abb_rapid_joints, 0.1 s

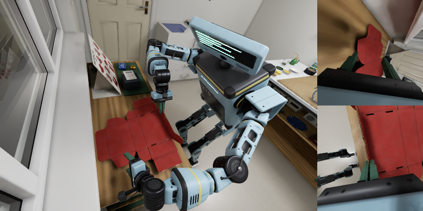R joints 128 25 -91 108 98 -70 -7, 455 4 118, -2 34 -94, 100 -1 -2, 3. L joints 104 35 -63 48 123 -71 5, 707 230 89, 21 -81 -54, -1 -55 83, 70. Torso joints 317. Base. Camera 775 488 734, -37 -61 -71, -92 37 16
T_ROB_R: MoveAbsJ [127.7,25.4,-91.3,108.3,98.1,-69.8,-7.3], vmax, fine, tool0;
T_ROB_R: g_MoveTo 2.5;
T_ROB_L: MoveAbsJ [104.0,35.0,-63.3,48.0,122.9,-70.8,5.5], vmax, fine, tool0;
T_ROB_L: g_MoveTo 69.8;
Set_torso [316.6];
Set_base [0.0,0.0,0.0];

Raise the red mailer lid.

T_ROB_R: MoveAbsJ [127.6,25.4,-91.3,108.2,98.2,-69.8,-7.4], vmax, fine, tool0;
T_ROB_R: g_MoveTo 0.1;
T_ROB_L: MoveAbsJ [102.0,33.5,-62.7,46.0,122.5,-70.0,3.2], vmax, fine, tool0;
Set_base [0.0,-0.1,0.0];
